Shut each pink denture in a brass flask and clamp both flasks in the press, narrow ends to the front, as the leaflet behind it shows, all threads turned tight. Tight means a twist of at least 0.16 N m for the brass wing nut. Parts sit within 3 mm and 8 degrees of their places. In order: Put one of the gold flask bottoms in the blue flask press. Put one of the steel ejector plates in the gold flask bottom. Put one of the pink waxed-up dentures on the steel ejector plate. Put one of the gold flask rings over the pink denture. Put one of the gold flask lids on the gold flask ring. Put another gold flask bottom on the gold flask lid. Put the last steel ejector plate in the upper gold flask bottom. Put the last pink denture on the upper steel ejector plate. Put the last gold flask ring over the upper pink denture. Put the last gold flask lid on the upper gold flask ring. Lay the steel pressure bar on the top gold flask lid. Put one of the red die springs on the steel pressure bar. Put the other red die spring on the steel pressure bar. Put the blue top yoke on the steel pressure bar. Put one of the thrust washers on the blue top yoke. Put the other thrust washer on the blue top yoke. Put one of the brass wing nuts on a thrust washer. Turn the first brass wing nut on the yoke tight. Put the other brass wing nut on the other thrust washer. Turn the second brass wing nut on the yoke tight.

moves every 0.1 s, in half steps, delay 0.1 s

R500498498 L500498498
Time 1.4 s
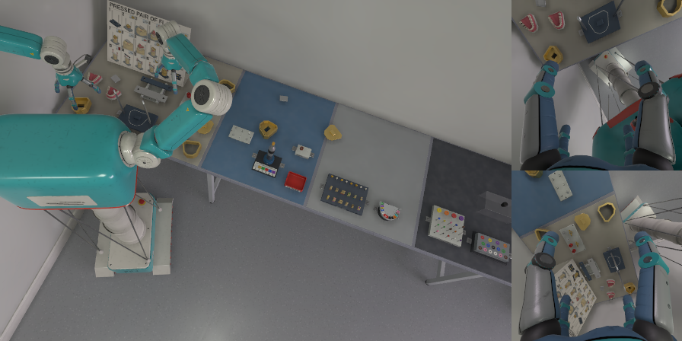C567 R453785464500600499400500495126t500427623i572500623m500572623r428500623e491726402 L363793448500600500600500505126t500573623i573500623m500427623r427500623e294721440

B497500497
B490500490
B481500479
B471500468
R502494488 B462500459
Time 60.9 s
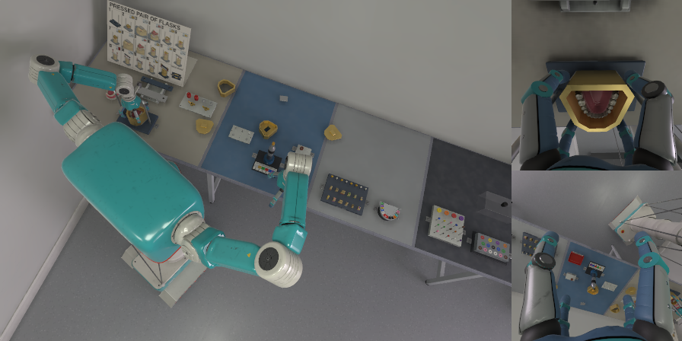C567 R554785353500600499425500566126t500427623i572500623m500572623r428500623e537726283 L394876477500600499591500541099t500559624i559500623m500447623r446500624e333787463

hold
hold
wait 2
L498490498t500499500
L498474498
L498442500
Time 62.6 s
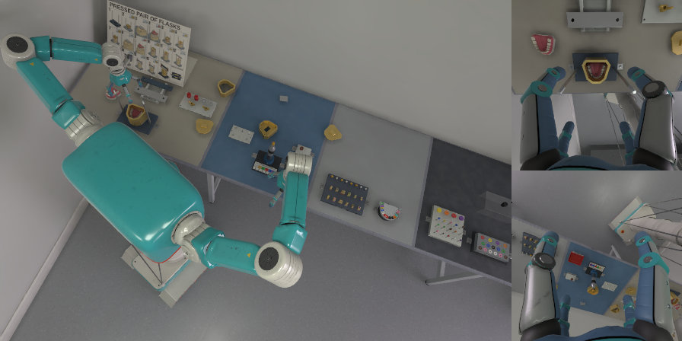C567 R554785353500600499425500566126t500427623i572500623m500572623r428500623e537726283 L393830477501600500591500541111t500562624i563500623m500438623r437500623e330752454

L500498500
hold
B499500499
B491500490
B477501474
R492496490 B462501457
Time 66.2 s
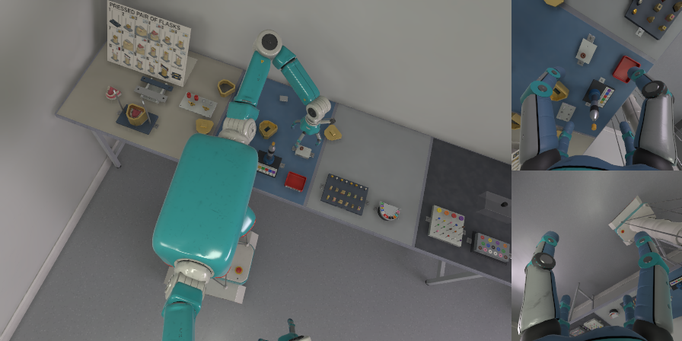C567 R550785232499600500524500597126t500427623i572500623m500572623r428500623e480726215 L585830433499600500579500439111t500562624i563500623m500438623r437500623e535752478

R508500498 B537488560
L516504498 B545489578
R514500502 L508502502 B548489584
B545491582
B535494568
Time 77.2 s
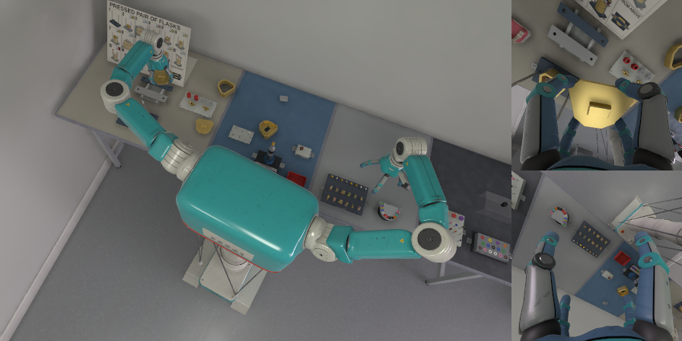C567 R641785370500600499412500547126t500427623i572500623m500572623r428500623e642725298 L427832499500600500551500586075t500543623i546500623m500454623r451500623e406775430

R500498496 L500494498i467494492m497537489r537494491
Li468494492m497537489r537494491
Lt500487498i468494492m497537489r537494491
Li468494492m497537489r537494491
Li468493492m497537489r537494491
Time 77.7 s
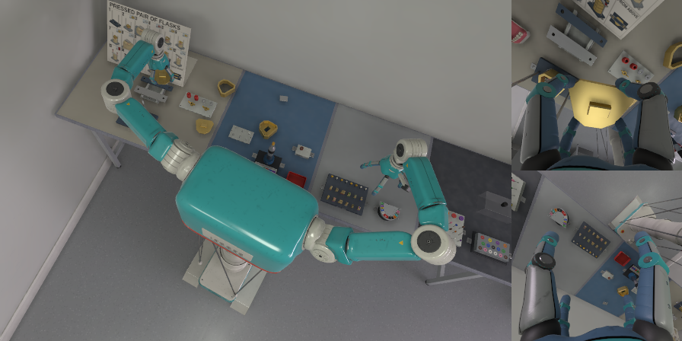C567 R641785369500600499412500547126t500427623i572500623m500572623r428500623e641726297 L428832500500600500551500586075t500543623i546500623m500454623r451500623e406775431

Li468493491m497537488r537494490
Li468493491m497537488r537494490
L496494496i468493492m497537489r537494491 B500500500
L476494484500504500500i468493491m496536489r537494490
L456496474500512500500i468493492m496535490r537493490
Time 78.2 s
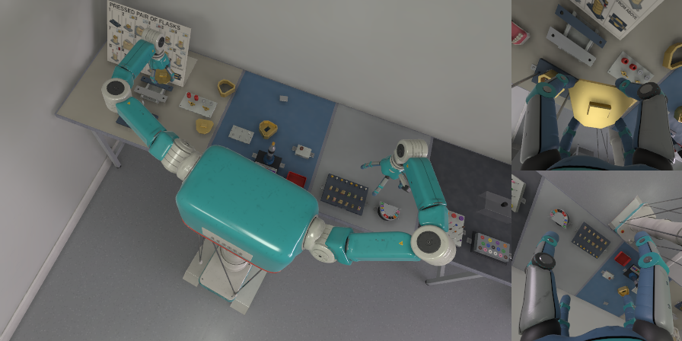C567 R642784368500600499412500548126t500427623i572500623m500572623r428500623e641726297 L430831501501600500553499585075t500543623i546500623m500455623r450500623e407775432

R498498500 L408496443502526500500i468493492m496536489r538494490
L381492423502542498500i469493492m496537488r538494490
R496496494 L387492429502546498500i469493492m496537488r538493490
L408494445502540500500i469493492m496536489r538493490
R504500502 L428494461500528500500i469493492m496536489r538493490
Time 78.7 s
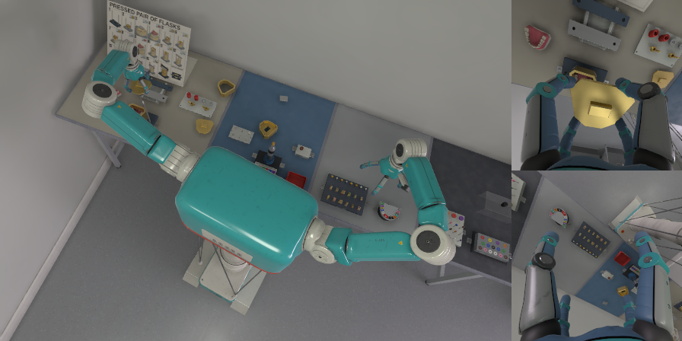C567 R641785369500600499412500547126t500427623i572500623m500572623r428500623e641725298 L403832484501600500575499566074t500543623i546500623m500455623r450500623e399759417

L448494472500514500500i469493492m496536489r538493490
L470496482500506500500i469493492m496536489r538493490
L490494490i469493492m496536489r538493490
R502498498 Li469493492m496536489r538493490
Li469493492m496536489r538493490
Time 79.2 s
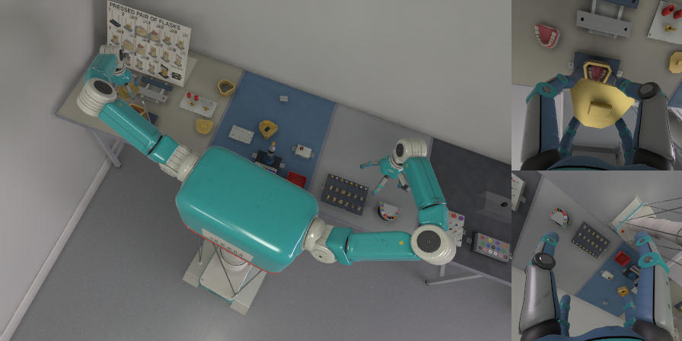C567 R641785369500600499412500547126t500427623i572500623m500572623r428500623e641725297 L394832479501600500582499558074t500543623i546500623m500455623r450500623e400750413

L500498500i469493492m496536489r538493490
L500514496500496500500i469493492m495536489r538493490
L500536494500492500500i469493492m495536489r538493490
L502562494500492500500i469493492m495536489r538493490
L500580498500494500500t499487498i470493492m495536489r538493490
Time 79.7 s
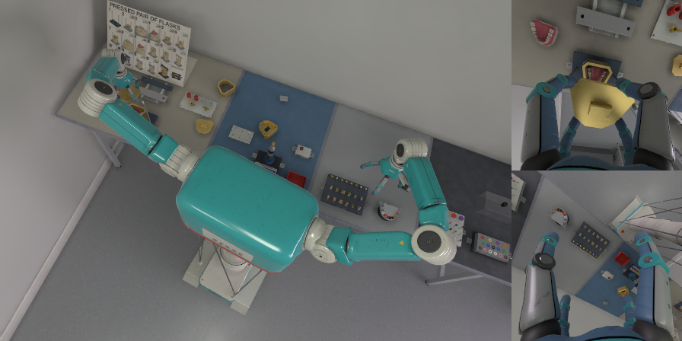C567 R641785369500600499412500547126t500427623i572500623m500572623r428500623e641725297 L394838478501600500580500560074t500543623i546500623m500455623r450500623e399752414

L500582498i470493492m495536489r538493490
L500572498i470493492m495536489r538493490
L502554498i470493492m495536489r538493490
L502536498i470493493m495536489r538493490
L502516498i470493493m495536489r538493490
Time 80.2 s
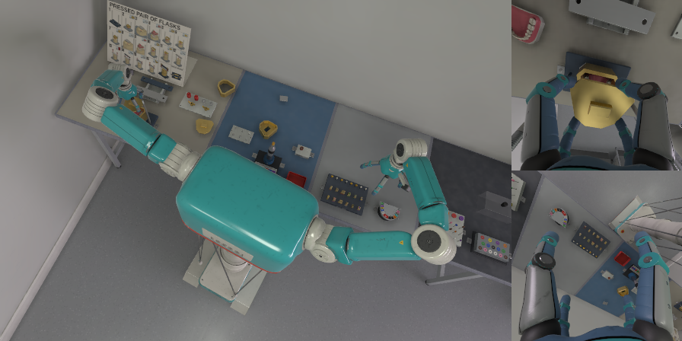C567 R641785369500600499412500547126t500427623i572500623m500572623r428500623e641725297 L394858478501600500579500562075t500543623i546500623m500455623r450500623e397766417

Lt499488498i470493493m495536489r538493490
Li470493493m495536489r538493490
Li470493492m495536488r538493490
Li470493492m495536488r538493490
Li470493493m495536489r538493490
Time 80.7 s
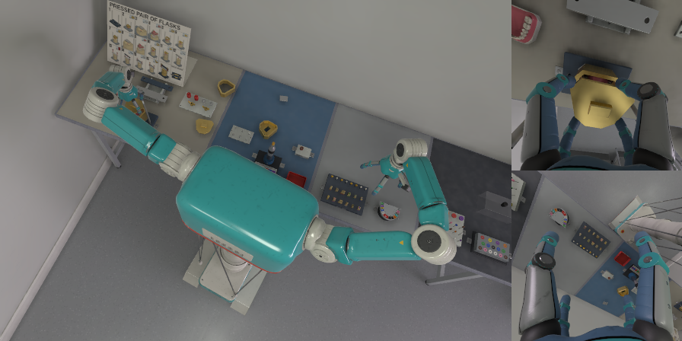C567 R641785369500600499412500547126t500427623i572500623m500572623r428500623e641725297 L394860478501600500579500562075t500543623i546500623m500455623r450500623e396768417

L498502500t499488498i470493493m494536489r538493490
L496522498t499488498i470492493m494536489r538493490
L494536496500498500500t499488498i471492493m494536489r538493490
L496534498t499488498i471492493m494536489r538493490
R500498498 L496526498t499488498i471492493m494536489r538493490
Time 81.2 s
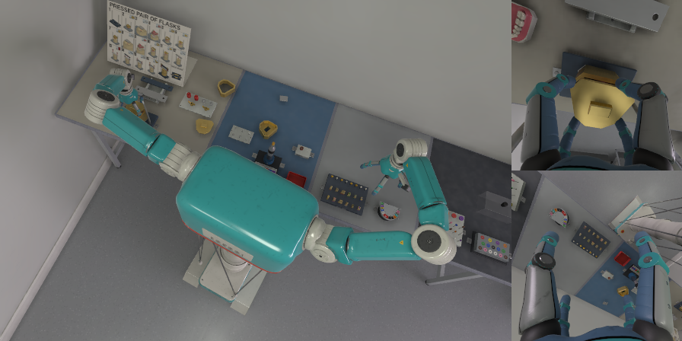C567 R641785369500600499412500547126t500427623i572500623m500572623r428500623e641725297 L393866478501600500578500563075t500543623i546500623m500455623r450500623e396772418

L500516498t499488498i471492493m494536489r538493490
L500510498t499488498i471492493m494536489r538493490
L500504500t499488498i471492493m494536489r538493490
L500504498t499488498i471492493m494536489r538493490
L500502498t499488498i471492493m494536489r538493490
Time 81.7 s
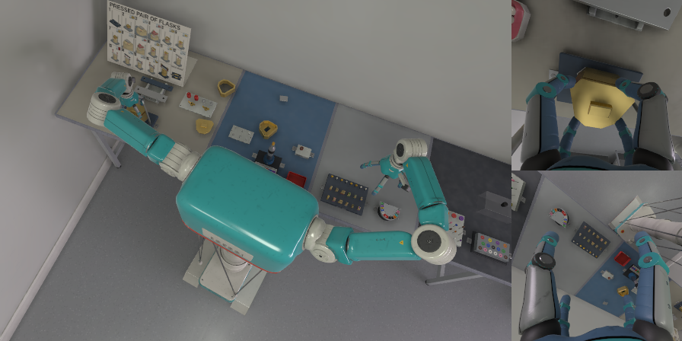C567 R641785369500600499412500547126t500427623i572500623m500572623r428500623e641725297 L393870478501600500578500563075t500543623i546500623m500455623r450500623e396777418

L500500500t499488498i471492493m494535489r538493490
L500500500t499488498i471492493m494536489r538493490
Lt499488498i471492493m494536489r538493490
Lt499488498i471492493m494535489r538493490
Lt499488498i472492493m493535489r538493490
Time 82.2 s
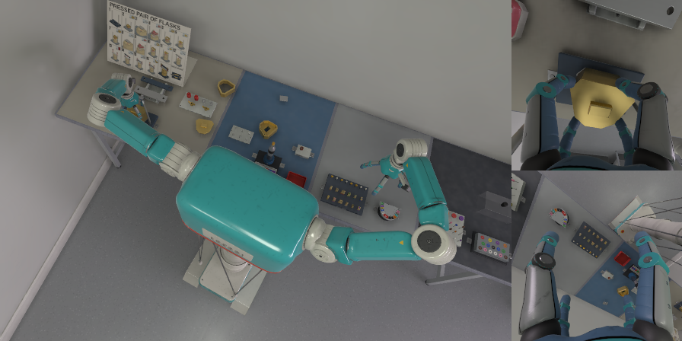C567 R641785369500600499412500547126t500427623i572500623m500572623r428500623e641725297 L393872478501600500578500563075t500543623i546500623m500455623r450500623e396778418

Lt499488498i472492493m493536489r538493490
Lt499488498i472492493m493536488r538493490
Lt499488498i472492493m493536489r538493490
L502496496t499488498i472492493m493535489r538493490
Lt499488498i472492493m493535489r538493490
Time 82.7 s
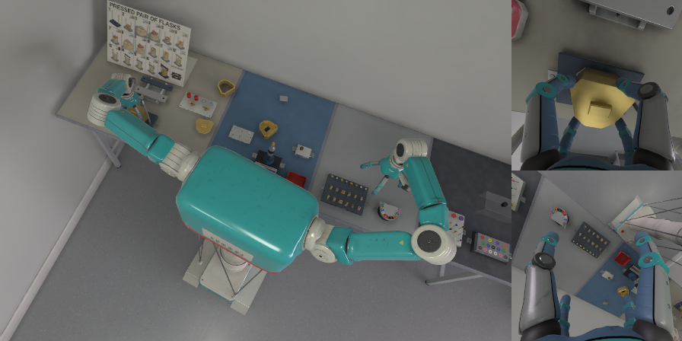C567 R641785369500600499412500547126t500427623i572500623m500572623r428500623e641725297 L393872478501600500578500563075t500543623i546500623m500455623r450500623e396778418

L500494496t499488498i472492493m493535489r538492490
Lt499488498i472492493m493536488r538492490
Lt499488498i472492493m493536488r538492490
Lt499488498i472492493m493536488r538492490
L500498498t500494499i484497498m497521496r522497497
Lt500499500i498500500m500502500r502500500
Lt500501500i501500500m500499500r499500500
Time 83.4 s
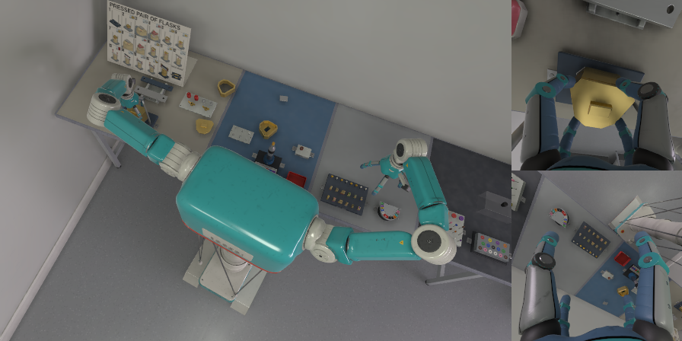C567 R641785369500600499412500547126t500427623i572500623m500572623r428500623e641725297 L393872477501600500578500563076t500544623i547500623m500455623r450500623e396777418

Lt500502500i502500500m500498500r498500500
Lt500503500i503500500m500497500r497500500
Lt500509500i506500500m500493500r494500500
Lt500517500i514500500m500485500r486500500
Li512500500r489500500
Lr495500500
Lr501500500
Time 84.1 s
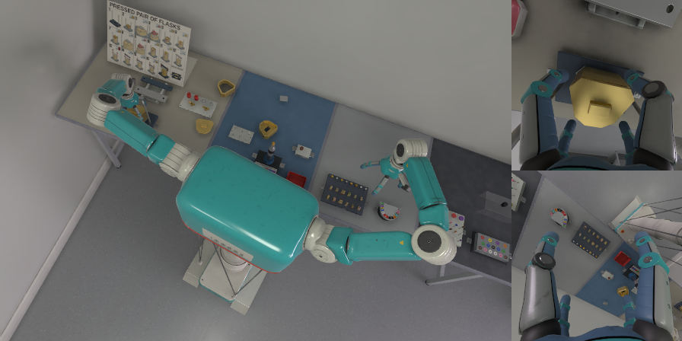C567 R641785369500600499412500547126t500427623i572500623m500572623r428500623e641725297 L393871477501600500578500563106t500560624i560500623m500441623r437500623e396777418

hold
Lr501500500
hold
hold
L500486500
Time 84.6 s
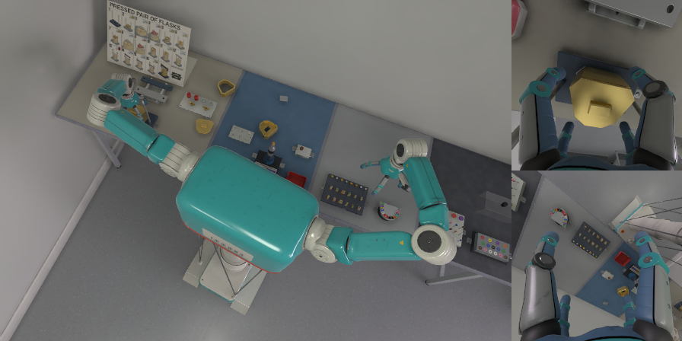C567 R641785369500600499412500547126t500427623i572500623m500572623r428500623e641725297 L393871477501600500578500563112t500563623i562500623m500438623r437500623e396777418

L500462500t500499500
L498430500
L498398498
L498374498
L500364500
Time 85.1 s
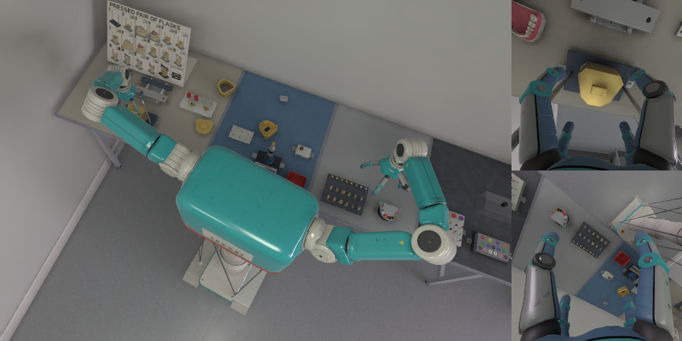C567 R641785369500600499412500547126t500427623i572500623m500572623r428500623e641725297 L393854477500600500578500563112t500562623i562500623m500438623r437500623e396766416

L512374500500502500500
L534394498500508500500
L566424497500514500500
L600470493498520500500e504484492
L622506491498526498500
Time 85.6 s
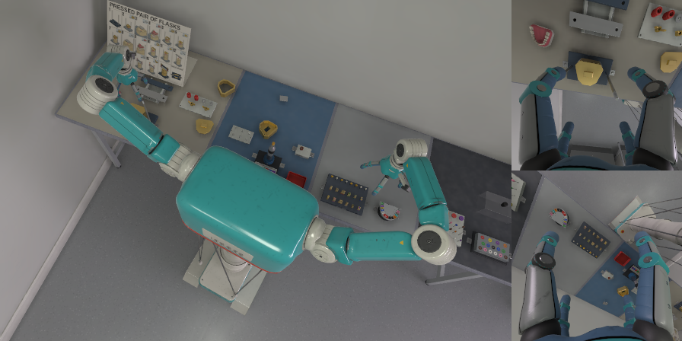C567 R641785369500600499412500547126t500427623i572500623m500572623r428500623e641725297 L403828477500600500582500557112t500562623i562500623m500437623r437500623e402745412

L630524491500534498500
L630528489500540500500
L634528489500548500500
L632528491500554498500
L634528491502564498500
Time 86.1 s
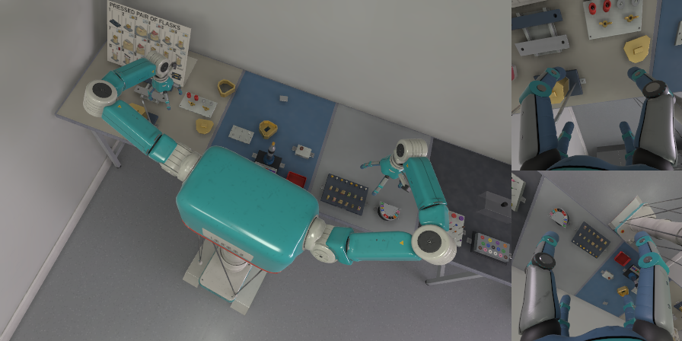C567 R641785369500600499412500547126t500427623i572500623m500572623r428500623e641725297 L439835474500600499597500523112t500562623i562500623m500437623r437500623e399757417

L634528491502570498500
L634528489500576498500
L632528489500580500500
L632528489502580500500
L634528489502580498500
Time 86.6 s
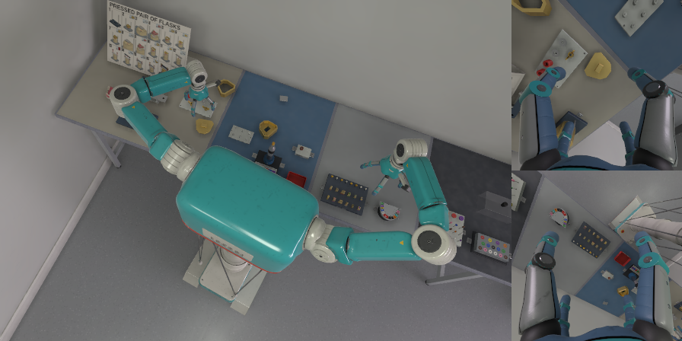C567 R641785369500600499412500547126t500427623i572500623m500572623r428500623e641726297 L474843472500600500590500456112t500562623i562500623m500437623r437500623e410787434

L632528489500578498500
L630528489500574498500
L632528489502568498500
L632528489502560498500
L632528487502552500500
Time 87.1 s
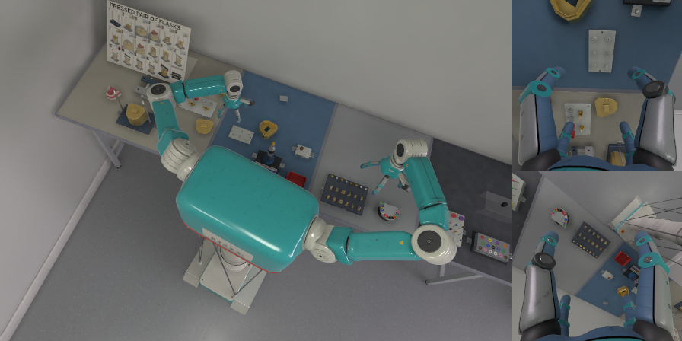C567 R641785369500600499412500547126t500427623i572500623m500572623r428500623e641725297 L510852470500600500541500409112t500562623i562500623m500437623r437500623e438801448

L630528487500544500500
L632530487500538498500
L620536489502530498500
L598548491502524498500
L568554493500518498500
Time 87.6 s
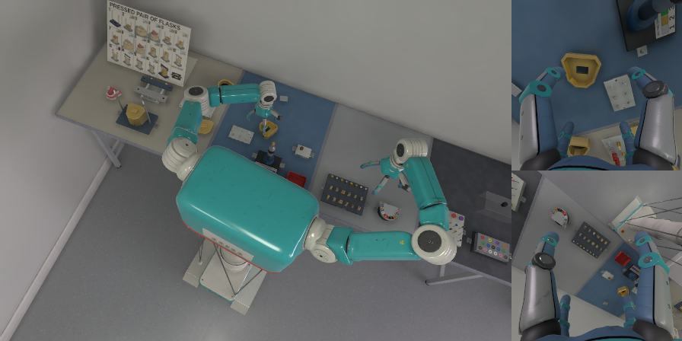C567 R641785369500600499412500547126t500427623i572500623m500572623r428500623e641725297 L545861467500600500506500400112t500562623i563500623m500437623r437500623e472805451

L534548496500510498500
L512536498502506500500
L502518498
hold
hold
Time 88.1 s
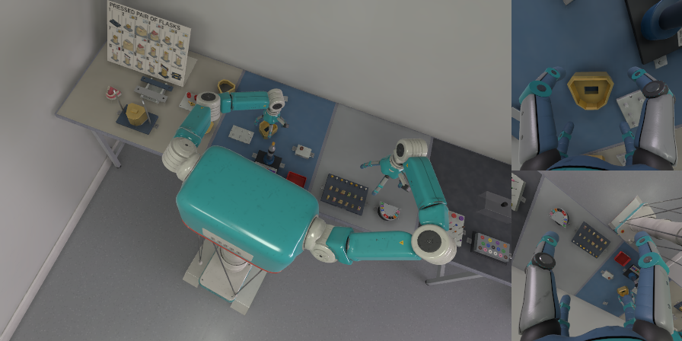C567 R641785369500600499412500547126t500427623i572500623m500572623r428500623e641725297 L552871467500600500498500400112t500562623i562500623m500437623r437500623e484809447

L498512512500498498500
L498528522
L498540520
L500544512
L500542504
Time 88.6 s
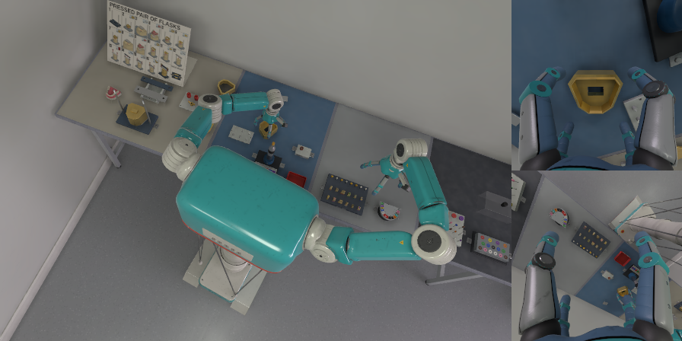C567 R641785369500600499412500547126t500427623i572500623m500572623r428500623e641725297 L552878471501600500499500400112t500562623i562500623m500437623r437500623e485811446

L500538500
L498528500500498500500e510520486
L500518498
L500508498
hold
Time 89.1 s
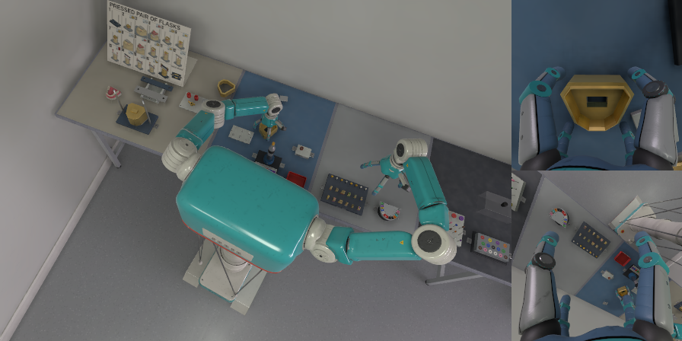C567 R641785369500600499412500547126t500427623i572500623m500572623r428500623e641725297 L552887471500600500499500400112t500562623i563500623m500437623r437500623e488815443

hold
hold
Lt500492500i491500500m500509500r508500500
Lt500488500i488500500m500513500r512500500
Li488500500m500513500r511500500
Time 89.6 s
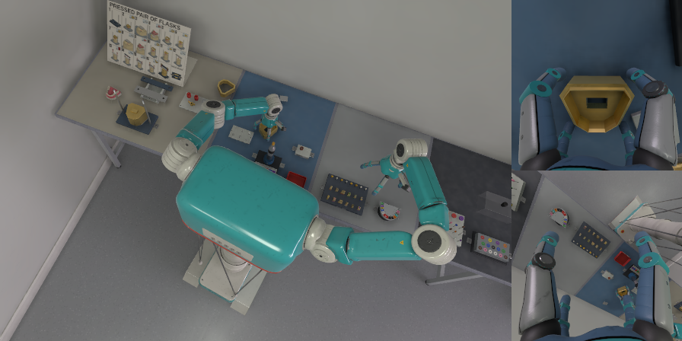C567 R641785369500600499412500547126t500427623i572500623m500572623r428500623e641725297 L552887471500600500499500400103t500558623i558500623m500442623r441500623e488815442

Lt500494500i488500500m500512500r511500500
Lt500506500i499500500m500501500r507500500
Lt500495501i483500499m500515499r515500499
Lt500480499i466500495m500530494r529500495
Lt500470496i454500487m500542486r541500487
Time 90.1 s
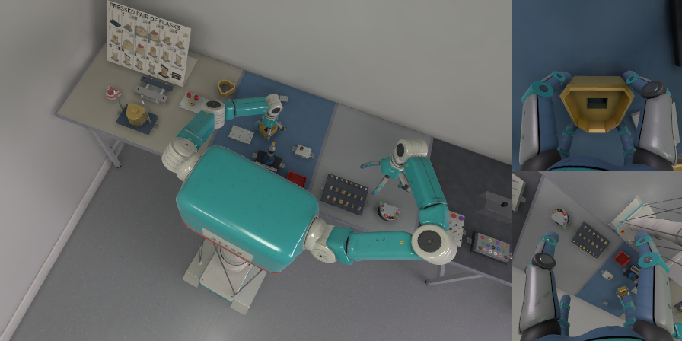C567 R641785369500600499412500547126t500427623i572500623m500572623r428500623e641725297 L552887471500600500499500400087t500554624i552500623m500454623r453500623e488815442

Li454500487m500540487
hold
L498482498
L498458500
L500418500500498500500
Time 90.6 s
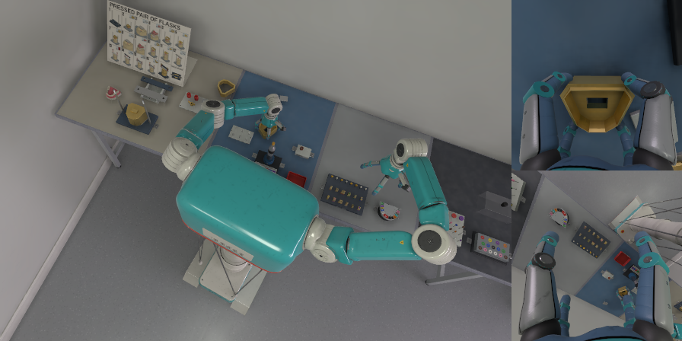C567 R641785369500600499412500547126t500427623i572500623m500572623r428500623e641725297 L551886471500600499499499400084t500553624i551500623m500455623r454500623e488815443

L498378500500492500500
L482362500500484500500
L454370502500480500500
L420396503500476500500e414472525
L388424505500470500500
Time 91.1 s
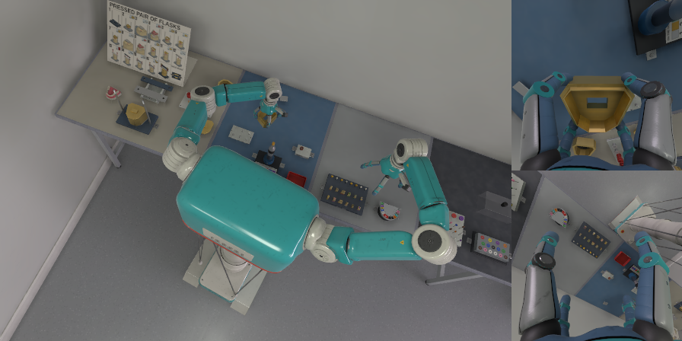C567 R641785369500600499412500547126t500427623i572500623m500572623r428500623e641725297 L545857471500600500512500401084t500553624i551500623m500455623r454500623e478804451

L368452505498464500500
L364462503498458500500
L364466503500450500500
L366466503500446502500
L364466505498440502500
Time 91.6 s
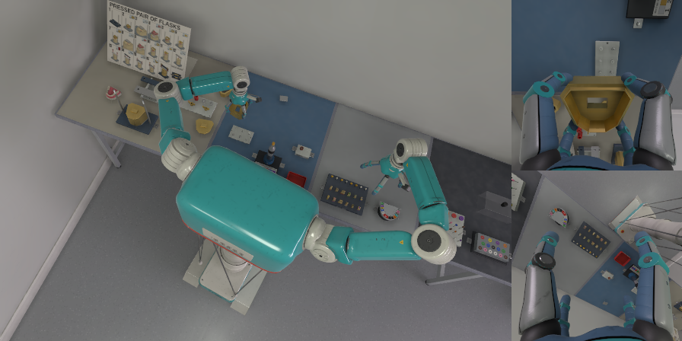C567 R641785369500600499412500547126t500427623i572500623m500572623r428500623e641726297 L510846473501600500549500413084t500553624i551500623m500455623r454500623e445800451

L366466505498436500500
L364468505498432500500
L364468503498432502500
L364466503500432502500
L364464503500434500500
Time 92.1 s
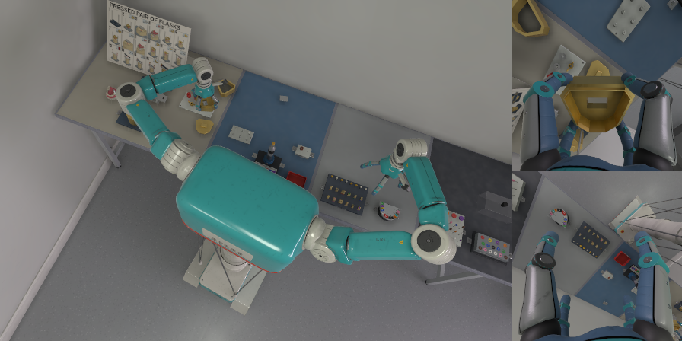C567 R641785369500600499412500547126t500427623i572500623m500572623r428500623e641726297 L473839474501600499590499457084t500553624i551500623m500455623r454500623e415788438

L364466503500438500500
L364466505500442502500
L362466505498448502500
L362464505498452502500
L366464505500460502500
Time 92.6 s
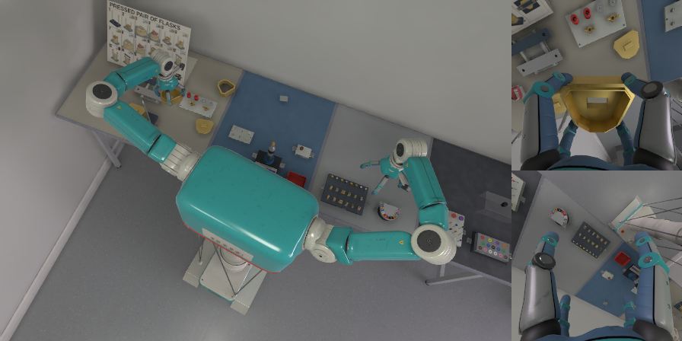C567 R641785369500600499412500547126t500427623i572500623m500572623r428500623e641726297 L436832475501600499599499510084t500553624i551500623m500455623r454500623e399761418

L364462505502466502500
L366470503502472502500
L370482503500478502500
L392518501500484502500
L426562499500488502500
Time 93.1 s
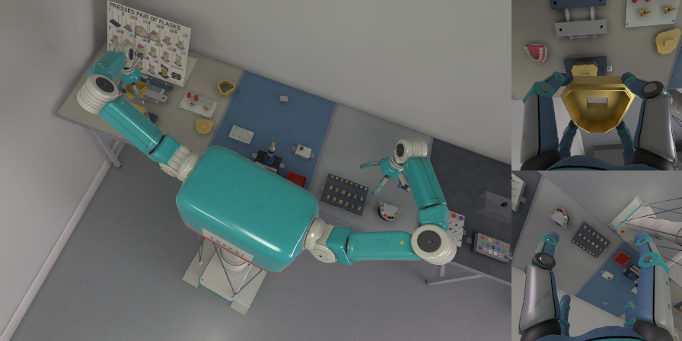C567 R641785369500600499412500547126t500427623i572500623m500572623r428500623e641726297 L399828477500600500592500538084t500553624i551500623m500455623r454500623e402744411

L462594498500492500500
L488602498500496500500
L500590496
L504566496
L502532498
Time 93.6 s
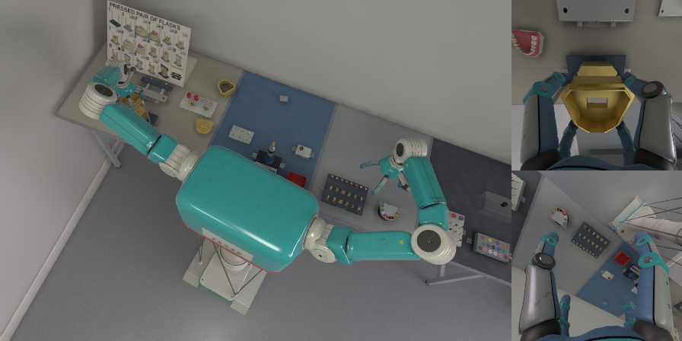C567 R641785369500600499412500547126t500427623i572500623m500572623r428500623e641726297 L393852477500600499591500542084t500553624i551500623m500455623r454500623e398759415

L502508498
hold
hold
hold
hold
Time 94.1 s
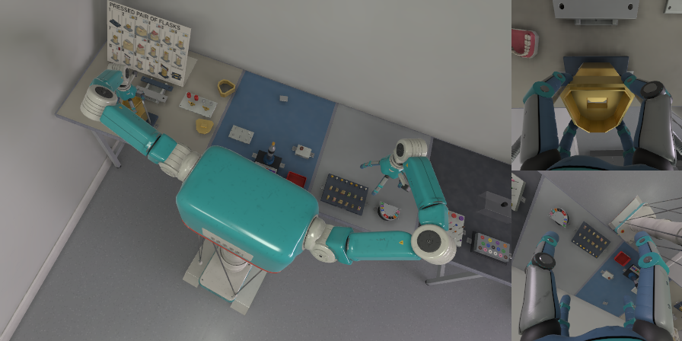C567 R641785369500600499412500547126t500427623i572500623m500572623r428500623e641726297 L394855477500600500591500542084t500553624i551500623m500455623r454500623e397763416

hold
L502490498
hold
hold
hold
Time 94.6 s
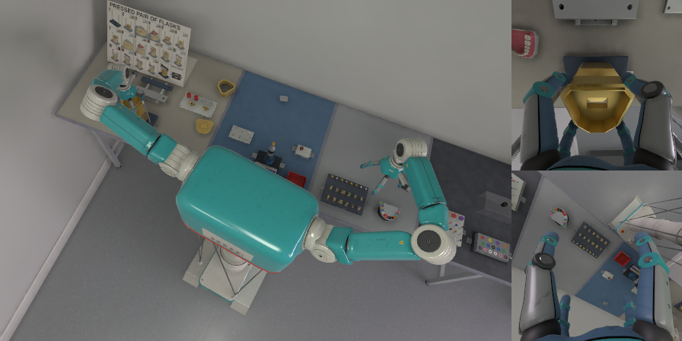C567 R641785369500600499412500547126t500427623i572500623m500572623r428500623e641726297 L394855477500600500591500542084t500553624i551500623m500455623r454500623e397763416

L500510498
L502530498
L502534498500500502500
L500526500
L500516500
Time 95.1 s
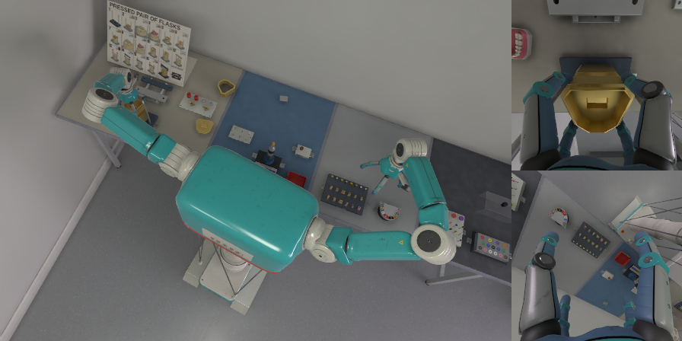C567 R641785369500600499412500547126t500427623i572500623m500572623r428500623e641726297 L394862477499600500591501542084t500553624i551500623m500455623r454500623e396768417

L502510498
L502504498
L500502498
L500500500
L500498500i455499487r540499488
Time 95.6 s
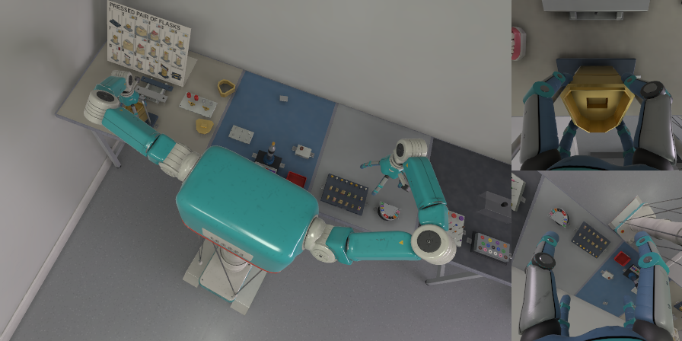C567 R641785369500600499412500547126t500427623i572500623m500572623r428500623e641726297 L394866477499600500591501542084t500553624i551500623m500455623r454500623e396772417

L502496500i455499487r540499488
L502496498i455499487r540499488
Li455499487r540499487
Li455499487r540499487
Li455499487r540499487
Li455499487r540499487
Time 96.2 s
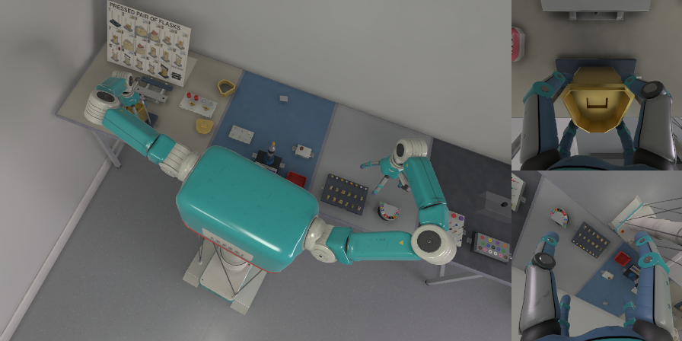C567 R641785369500600499412500547126t500427623i572500623m500572623r428500623e641726297 L394867477499600500591501542084t500553624i551500623m500455623r454500623e396772417

Li455499487r540499487
L498494498i455499487r540499487
L496492498i455499487r540499487
L496492498i455499487r540498487
Li455498487r540498487
Li455498487r540498487
Li455498487r540498487
L498498498t500479499i465499493m500531492r531499493
Lt500493500i487500500m500511499r511500499
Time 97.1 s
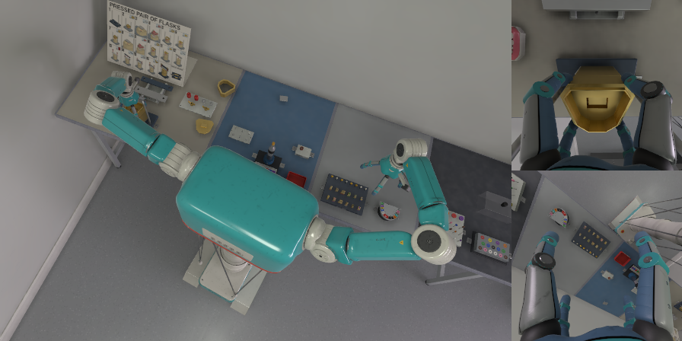C567 R641785369500600499412500547126t500427623i572500623m500572623r428500623e641726297 L393867477499600500591501542084t500553624i551500623m500455623r454500623e396772417

Lt500501500i501500500m500499500r499500500
Lt500502500i502500500m500498500r498500500
Lt500503500i503500500m500497500r497500500
Lt500503500i503500500m500496500r497500500
Lt500511499i511500500m500485500r486500500
Lt500507500i508500500
